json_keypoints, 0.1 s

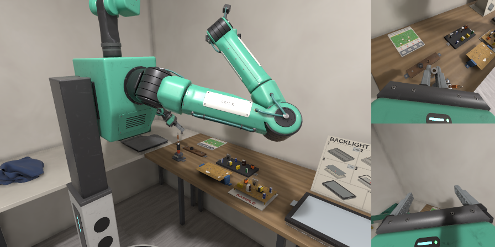R 476 -219 745, 83 55 -7, 55 -84 0, 110. L 596 215 191, 51 -50 -70, -70 -71 0, 13. Base. Camera -336 -841 690, 64 70 -31, 73 -68 -3
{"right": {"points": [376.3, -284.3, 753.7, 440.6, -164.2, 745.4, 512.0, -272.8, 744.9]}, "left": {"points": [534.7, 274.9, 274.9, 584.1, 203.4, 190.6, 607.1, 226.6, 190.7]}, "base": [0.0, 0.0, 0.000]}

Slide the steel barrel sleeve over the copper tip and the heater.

{"right": {"points": [376.1, -284.2, 753.7, 440.4, -164.1, 745.4, 511.8, -272.8, 745.0]}, "left": {"points": [503.1, 258.4, 306.0, 556.7, 190.9, 221.8, 570.8, 205.2, 221.8]}, "base": [0.1, 0.1, 0.000]}
